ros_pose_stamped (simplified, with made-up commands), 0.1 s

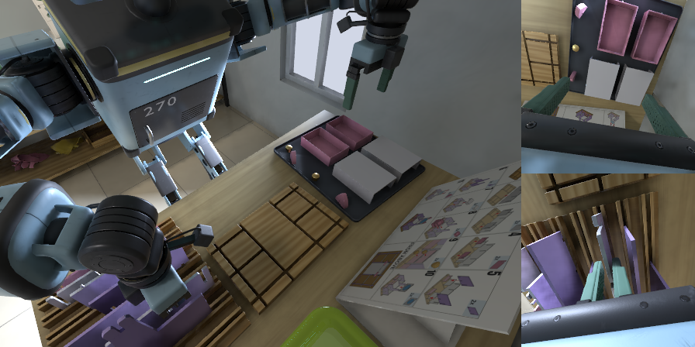R 520 -264 852, 0 0 -100, 100 1 0, 14. L 495 292 999, 0 0 -100, 10 99 0, 110. Base. Camera 746 -237 1322, -53 43 -73, 66 75 -4
right_pose: {position: {x: 0.5195, y: -0.2642, z: 0.8517}, orientation: {x: -0.705, y: -0.709, z: -0.002, w: 0.000}}
right_gripper: {position: 0.0142}
left_pose: {position: {x: 0.4947, y: 0.2923, z: 0.9986}, orientation: {x: 0.051, y: 0.999, z: -0.002, w: 0.000}}
left_gripper: {position: 0.1100}
base: {forward: 0.0000, left: 0.0000, turn_left: 0.000}

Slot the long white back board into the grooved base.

right_pose: {position: {x: 0.5194, y: -0.2643, z: 0.8518}, orientation: {x: -0.705, y: -0.709, z: -0.003, w: 0.000}}
right_gripper: {position: 0.0004}
base: {forward: -0.0003, left: -0.0002, turn_left: 0.000}
